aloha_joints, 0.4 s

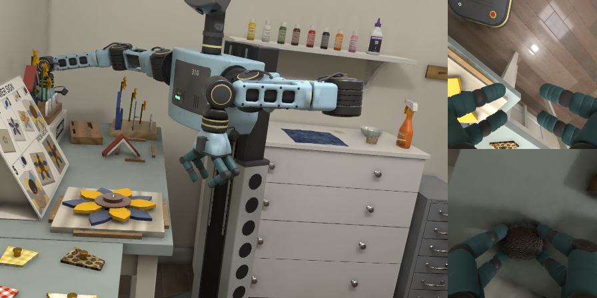R joints 74 89 -91 55 -80 76 48, 325 -704 867, 0 0 -100, -11 99 0, 33, tips 19 -25 130, 19 25 131, -19 24 131, -19 -25 131. L joints 66 109 -64 134 -82 87 131, 301 393 972, 0 0 -100, -26 97 0, 34, tips 18 25 109, 19 -25 110, -19 -25 110, -19 25 109. Torso joints 676. Base. Camera 954 1262 1355, -60 -76 -26, -80 59 12
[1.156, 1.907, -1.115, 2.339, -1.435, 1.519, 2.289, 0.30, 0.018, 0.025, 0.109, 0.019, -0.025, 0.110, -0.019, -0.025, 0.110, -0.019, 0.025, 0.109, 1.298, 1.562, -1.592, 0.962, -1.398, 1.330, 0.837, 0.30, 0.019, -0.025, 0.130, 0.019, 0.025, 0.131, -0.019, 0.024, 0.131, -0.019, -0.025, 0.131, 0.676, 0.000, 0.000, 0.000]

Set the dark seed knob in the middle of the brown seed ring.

[1.157, 1.910, -1.116, 2.341, -1.434, 1.518, 2.288, 0.30, 0.018, 0.025, 0.109, 0.019, -0.025, 0.110, -0.019, -0.025, 0.110, -0.019, 0.025, 0.109, 1.403, 1.694, -1.426, 1.139, -1.540, 1.561, 0.797, 0.16, 0.018, -0.017, 0.128, 0.019, 0.011, 0.127, -0.019, 0.010, 0.127, -0.019, -0.011, 0.127, 0.676, 0.000, 0.000, 0.000]
